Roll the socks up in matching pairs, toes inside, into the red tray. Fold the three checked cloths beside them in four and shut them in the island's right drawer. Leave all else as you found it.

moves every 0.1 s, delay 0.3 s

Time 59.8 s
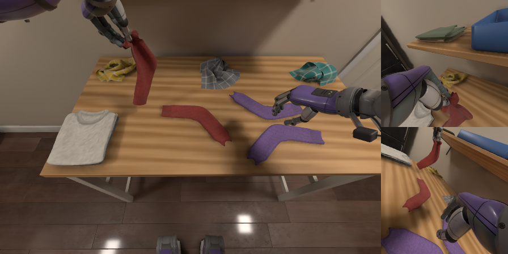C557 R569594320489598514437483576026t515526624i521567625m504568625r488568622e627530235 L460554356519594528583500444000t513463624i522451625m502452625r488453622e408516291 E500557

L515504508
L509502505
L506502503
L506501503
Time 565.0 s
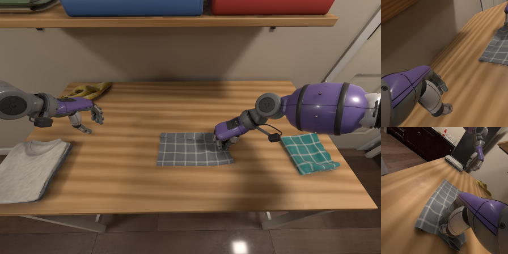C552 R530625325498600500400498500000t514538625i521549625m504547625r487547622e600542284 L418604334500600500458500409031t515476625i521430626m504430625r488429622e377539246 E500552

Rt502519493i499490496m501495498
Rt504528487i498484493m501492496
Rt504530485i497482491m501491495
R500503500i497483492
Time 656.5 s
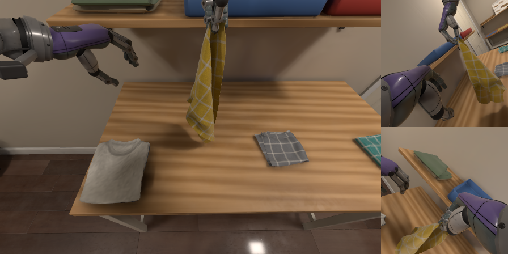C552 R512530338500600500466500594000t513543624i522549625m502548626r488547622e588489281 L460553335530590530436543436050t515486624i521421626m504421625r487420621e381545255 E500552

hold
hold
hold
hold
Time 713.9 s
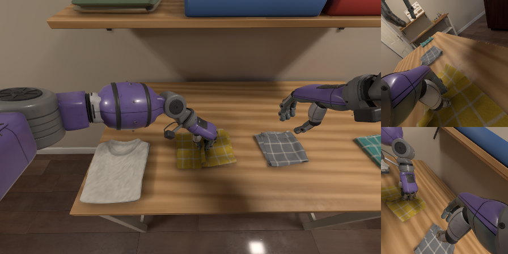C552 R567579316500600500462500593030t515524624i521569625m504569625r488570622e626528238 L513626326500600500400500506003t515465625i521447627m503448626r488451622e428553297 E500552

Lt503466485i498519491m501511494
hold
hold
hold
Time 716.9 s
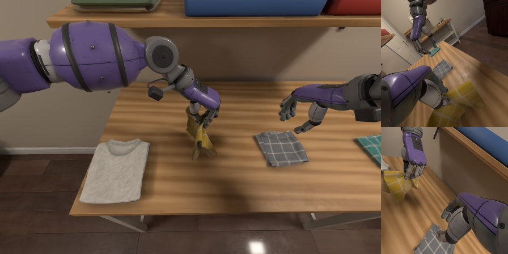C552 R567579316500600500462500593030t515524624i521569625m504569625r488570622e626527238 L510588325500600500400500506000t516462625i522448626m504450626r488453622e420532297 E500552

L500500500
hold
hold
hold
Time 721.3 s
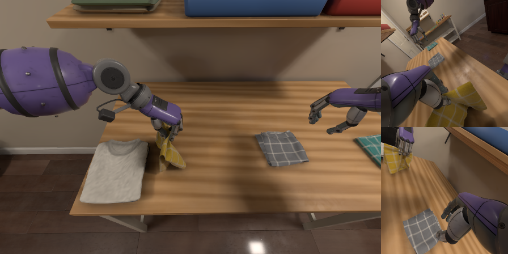C552 R594586319499600500440499580030t515524624i521569625m504569625r488570622e627531230 L486598318498600500400498500000t516462625i522448626m504450626r488453622e401535285 E500552

R513503501500496499500 L514505500501500504500
R512502501500496500500 L513505500501500504500
R511502501500497500500 L513506500500500505500
R510503502500498500500 L513507500500500505500
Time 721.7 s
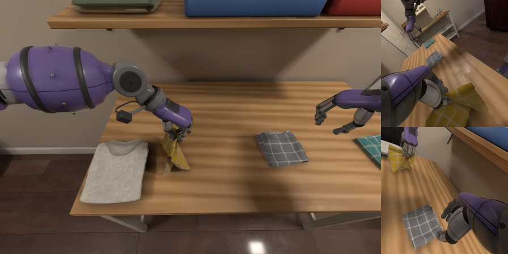C552 R600587320500600500436500576030t515524624i521569625m504569625r488570622e627531231 L492600318492600500400492501000t516462625i522448626m504450626r488453622e407535290 E500552

R510503502500498500500 L513507500500500505500
R510503501500497500500 L513506500500500505500
R511502501500497500500 L513506500500500506500
R510502501500497500500 L513507500500500506500e522495511
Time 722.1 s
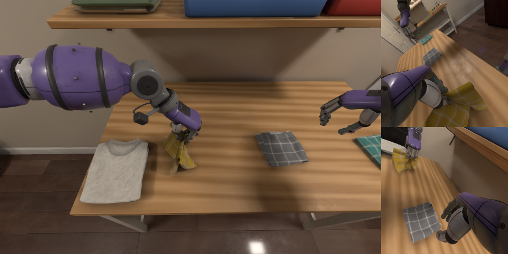C552 R604588321500600500433500574030t515524624i521569625m504569625r488570622e627530232 L497603318485599500401485501000t516462625i522448626m504450626r488453622e414534294 E500552

R509502501 L513507500501500506500
R506502501500499500500 L513507500501500506500
R502500500500499500500 L513508499500500506500
R500500500 L514509500500500507500
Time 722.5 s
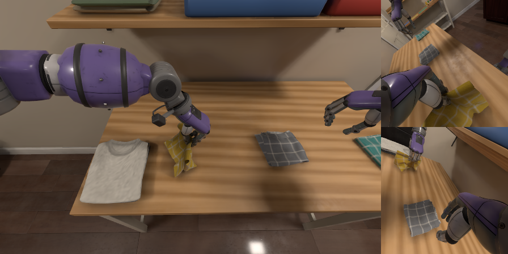C552 R608589321500600500430499571030t515524624i521569625m504569625r488570622e627530233 L502606318476597500403476501000t516462625i522448626m504450626r488453622e423533298 E500552

L514509500500500507500
L514509500500500507500
L513509500500500507500
L513508500501500507500
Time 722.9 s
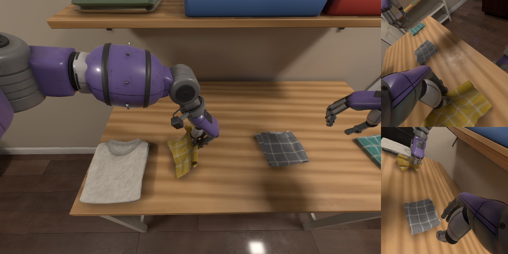C552 R609589321500600500429499571030t515524624i521569625m504569625r488570622e627530234 L507609318467594500406467501000t516462625i522448626m504450626r488453622e433533302 E500552

L514509499501500507500
L515509499500500508500
L516510500500500508500
L517510500500500508500
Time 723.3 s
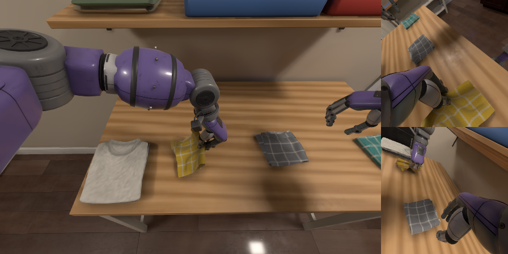C552 R609589321500600500429500571030t515524624i521569625m504569625r488570622e627530234 L513613318458591500409458500000t516462625i522448626m504450626r488453622e444534304 E500552

L517510500500500508500
L516510500501500508500
L516510500501500508500e530514495
L517509500501500507500m500510495e528519493
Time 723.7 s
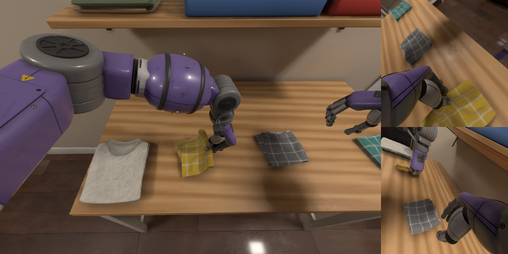C552 R609589321500600500429500571030t515524624i521569625m504569625r488570622e627530234 L519617318447585500415447500000t516462625i522448626m504450626r488453622e457537304 E500552

L517509500500500506500e527520492
L516508500500500506500e527518490
L516508499500500506500e526517488
L515505499e523513490
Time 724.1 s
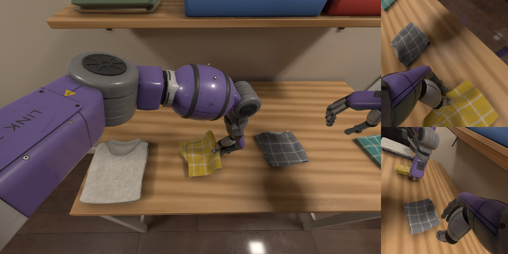C552 R609589321500600500429500571030t515524624i521569625m504569625r488570622e627530234 L526620318439579500421439500000t516462625i522448626m503452625r488453622e469544301 E500552

L513504499501501502500e518510492
L512502501501501501500e516507492
L511502501500500501500e516506492
L507501500
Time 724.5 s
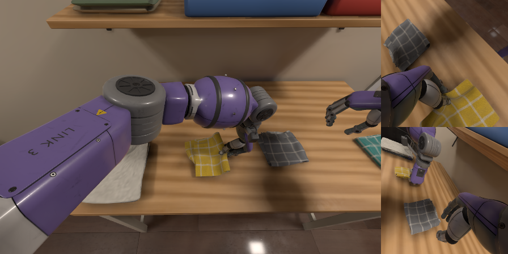C552 R609589321500600500429500571030t515524624i521569625m504569625r488570622e627530234 L531623318434575500425434500000t516462625i522448626m502452625r488453622e479549297 E500552

hold
hold
hold
hold
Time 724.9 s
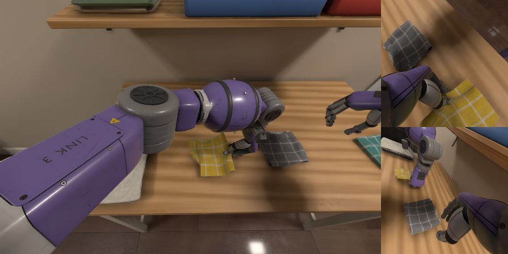C552 R609589321500600500429500571030t515524624i521569625m504569625r488570622e627530234 L534623318433575500425433500000t516462625i522448626m502452625r488453622e483551295 E500552

L494493500500500497500e483501507
L488485500500500493500e466501512
L484480502500500490500e458499514
R498500500 L484480501500500490500
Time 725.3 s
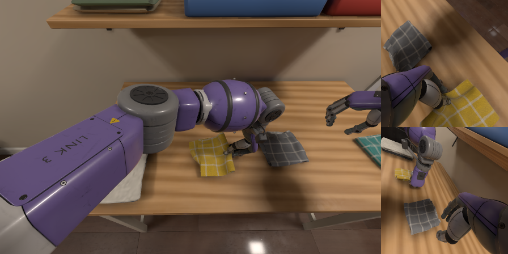C552 R609589321499600500429499571030t515524624i521569625m504569625r488570622e626530234 L534622318434576500424434501000t516462625i522448626m502452625r488453622e480551296 E500552

R494501500500501500500 L484480500500499490500
R489501500502503501500 L483478499500499490500
R486501500502504501500 L482478499500499490500
R485502500502504501500 L481478499500499489500
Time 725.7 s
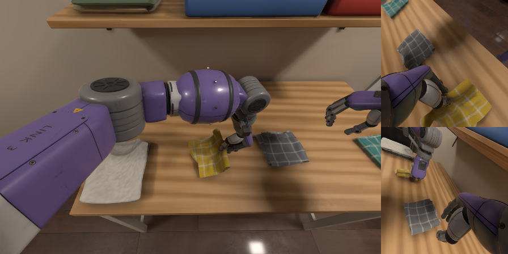C552 R608589321500600500430499571030t515524624i521569625m504569625r488570622e627530234 L528614318446584501416446500000t516462625i522448626m502452625r488453622e463550301 E500552

R484501501502503501500 L482479499499499489500
R484502501503503502500 L482479500499498489500
R485502500503504502500 L482479499499498490500
R484502500502504502500 L481479499500498490500
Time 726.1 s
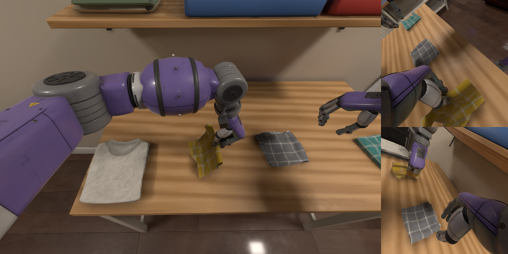C552 R602590322498600503434496575030t515524624i521569625m504569625r488570622e627531232 L521605318460592500408460499000t516461625i522448626m502452625r488453622e446548302 E500552

R481502500503504501500 L480480498500498492500
R478502501503505502500 L479481497500496494500e470493493
R476503501504506502500 L478481497500495495500e470491492
R475503501504506502500 L477481497500495495500
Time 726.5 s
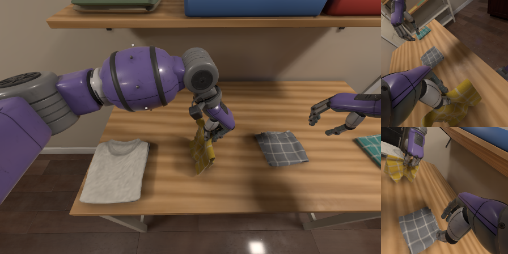C552 R595590322496600508438492578030t515524624i521569625m504569625r488570622e627531230 L513597317474596500404474496000t516461625i522448626m502452625r488453622e432548299 E500552

R475502500504506502500 L477481497500495495500
R475502500504505502500 L478481497500495495500
R476502501504505503500 L478481497500496495500
R475503501504506503500 L478481496500496495500
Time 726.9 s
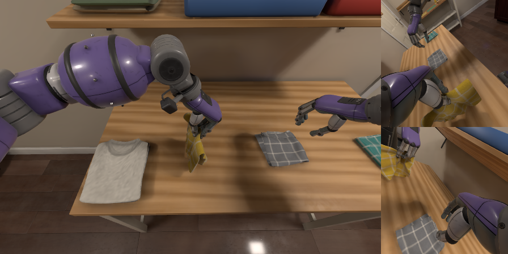C552 R584591323494599513445486583030t515524624i521569625m504569625r488570622e627531230 L504588316481598499402481489000t516461625i522448626m502452625r488453622e419545295 E500552

R475503501503506502500 L478481496501495495500
R475502501503505502500 L478482496500495495500
R476502501504505502500 L478486496500495496500
R475503500504506502500 L478489494500494497500
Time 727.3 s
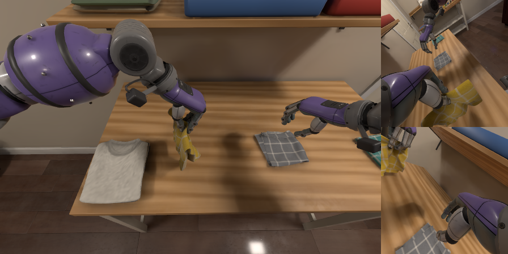C552 R574593323493598519453480586030t515524624i521569625m504569625r488570622e627531232 L495580314489599499402489482000t516461625i522448626m502452625r488453622e408542289 E500552

R476503500504506502500 L478490493501494498500
R475503501504506503500 L478490493501494498500
R475502501504506503500 L478490493500494498500
R475502501504506502500e496499523 L478491493500494498500t503470486
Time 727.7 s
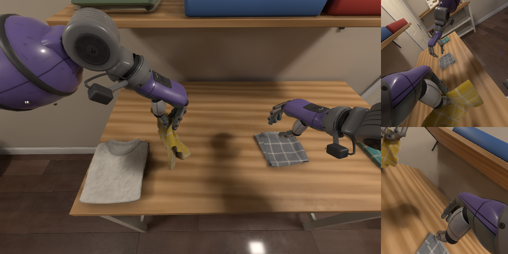C552 R564594323492597525460474588030t515524624i521569625m504569625r488570622e626532237 L486575312494600499404494474000t516461625i522448626m502452625r488453622e398541281 E500552

R475502501504506502500 L478491493500493498500
R475502502504506502500 L478491493500493498500
R475503501504506502500 L478491493500494498500
R477502501504505502500 L479491493501495498500
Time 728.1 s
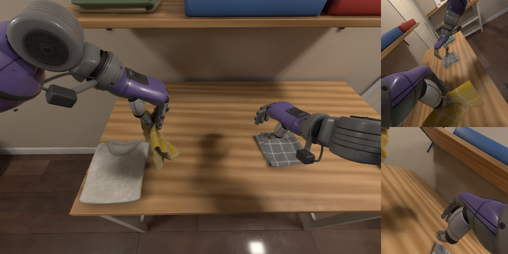C552 R553594324491595531469468589030t515524624i521569625m504569625r488570622e624532247 L477571309498600499406497465000t516461625i522448626m502452625r488453622e390539272 E500552

R485501500502503502500 L487494495
L496498498500498500500
hold
L501500501
